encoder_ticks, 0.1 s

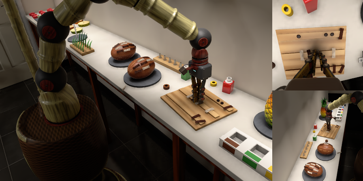R joints 25 19 27 81 -3 50 -23, 594 -277 890, 0 -5 -100, 0 -100 5, 11. Torso joints 129. Base. Camera 48 -921 1510, 30 77 -55, 90 -43 -11
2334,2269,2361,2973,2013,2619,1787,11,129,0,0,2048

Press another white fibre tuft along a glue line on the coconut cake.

2334,2268,2359,2972,2013,2622,1787,9,129,0,0,2048
